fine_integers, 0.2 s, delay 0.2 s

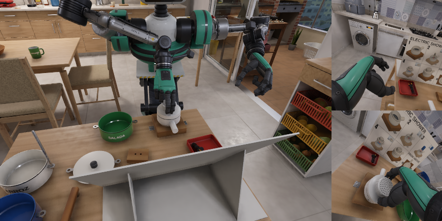R 467 -9 107, -2 -3 -100, 100 1 -2, 61, tips 16 7 125, 24 84 125, 6 84 125, -10 43 56, -22 42 51. L 518 263 202, 40 -63 -67, -84 -55 1, 57, tips 15 -11 124, 24 -83 125, 6 -83 125, -10 -41 65, -21 -39 59. Base. Camera 1049 -89 508, -80 10 -59, 11 99 2
46679,-875,10741,22103,22290,-554,6145,1557,715,12481,2351,8367,12524,600,8353,12540,-982,4341,5566,-2212,4174,5093,51808,26329,20152,22504,-12149,9963,5711,1526,-1060,12419,2381,-8262,12528,575,-8280,12514,-974,-4068,6541,-2110,-3885,5937,0,0,0

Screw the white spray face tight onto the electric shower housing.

46573,-783,10524,11853,29194,-447,6112,1545,815,12481,2377,8350,12530,619,8408,12562,-992,4364,5551,-2154,4100,5112,51846,26340,20114,22518,-12141,9942,5691,1532,-1018,12421,2377,-8237,12530,572,-8295,12516,-979,-4074,6524,-2079,-3917,5904,-9,17,5
